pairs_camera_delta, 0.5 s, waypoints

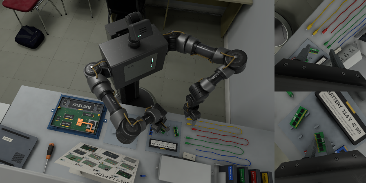R 167 265 1232, 26 59 77, -59 72 -35, 28. L 343 186 1151, 9 69 72, 40 64 -66, 65. Base. Camera 1239, 0 -44 -90

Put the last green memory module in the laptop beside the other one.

R: position x=-10 y=-14 z=-41 rotation rx=-0.3 ry=-0.4 rz=+0.2 grip=-28 | L: position x=-8 y=+15 z=+1 rotation rx=+5.9 ry=-8.6 rz=-8.2 grip=-27
